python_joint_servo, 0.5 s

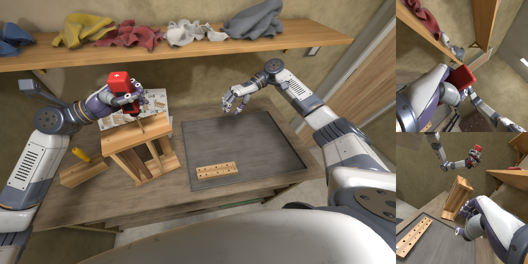R joints 51 50 -40 74 123 -94 -69, 518 -266 312, -20 39 -90, 2 92 40, 30, tips 15 24 124, 21 69 125, 4 69 126, -12 70 122, -28 72 109. L joints 30 40 -24 115 126 -44 32, 444 53 513, -48 -87 11, -88 47 -12, 0, tips 20 -41 118, 21 -54 120, 6 -43 118, -11 -42 111, -27 -60 110. Torso joints 873. Base. Head -14 52. Camera 120 -19 738, 60 -15 -79, -24 -97 0
right.servo_j([0.885, 0.872, -0.693, 1.287, 2.146, -1.634, -1.205])
right.gripper.move(0.030)
right.move_thumb(0.015, 0.024, 0.124)
right.move_index(0.021, 0.069, 0.125)
right.move_middle(0.004, 0.069, 0.126)
right.move_ring(-0.012, 0.070, 0.122)
right.move_little(-0.028, 0.072, 0.109)
left.servo_j([0.532, 0.696, -0.413, 2.007, 2.202, -0.776, 0.559])
left.gripper.move(0.000)
left.move_thumb(0.020, -0.041, 0.118)
left.move_index(0.021, -0.054, 0.120)
left.move_middle(0.006, -0.043, 0.118)
left.move_ring(-0.011, -0.042, 0.111)
left.move_little(-0.027, -0.060, 0.110)
torso.move(0.873)
base.move(0.000, 0.000, 0.000)
head.move(-0.243, 0.908)

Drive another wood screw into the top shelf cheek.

right.servo_j([0.891, 0.866, -0.696, 1.278, 2.143, -1.637, -1.204])
right.gripper.move(0.031)
right.move_middle(0.004, 0.070, 0.126)
right.move_ring(-0.012, 0.069, 0.122)
right.move_little(-0.027, 0.072, 0.109)
left.servo_j([0.512, 0.680, -0.412, 1.985, 2.217, -0.790, 0.545])
left.move_thumb(0.020, -0.079, 0.094)
left.move_index(0.020, -0.034, 0.112)
left.move_middle(0.005, -0.040, 0.117)
left.move_ring(-0.011, -0.041, 0.110)
left.move_little(-0.023, -0.057, 0.109)
head.move(-0.241, 0.908)
